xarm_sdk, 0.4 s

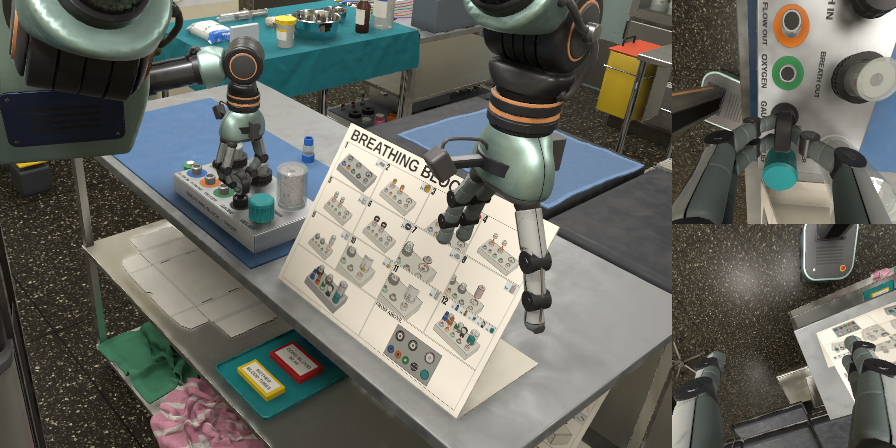R 410 -385 363, 0 0 -100, 0 100 0, 126, tips 0 -75 146, 12 74 147, -12 74 147. L 335 332 105, -3 0 -100, 93 36 -3, 9, tips 0 13 144, 12 -14 146, -12 -14 146. Base. Camera 60 -858 736, 32 80 -51, 94 -34 6
right.set_servo_cartesian([410.1, -385.1, 363.0, 180.0, -0.1, -180.0])
right.set_gripper_position(850)
right.move_thumb(0.0, -74.9, 145.6)
right.move_index(11.5, 73.7, 146.7)
right.move_middle(-11.5, 73.7, 146.7)
left.set_servo_cartesian([334.9, 331.6, 104.8, -178.1, -0.6, 111.2])
left.set_gripper_position(64)
left.move_thumb(0.0, 12.7, 143.7)
left.move_index(11.5, -13.6, 145.8)
left.move_middle(-11.5, -14.1, 145.6)
base.move(0.0, 0.0, 0.0)

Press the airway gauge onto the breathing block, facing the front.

right.set_servo_cartesian([410.1, -385.1, 362.7, 179.9, -0.1, -180.0])
right.move_index(11.5, 73.6, 146.8)
right.move_middle(-11.5, 73.6, 146.8)
left.set_servo_cartesian([334.8, 332.0, 105.9, -178.2, -0.7, 111.2])
left.set_gripper_position(111)
left.move_thumb(0.0, 17.1, 143.5)
left.move_index(11.5, -17.7, 145.4)
left.move_middle(-11.5, -18.1, 145.2)
base.move(0.0, 0.1, 0.0)
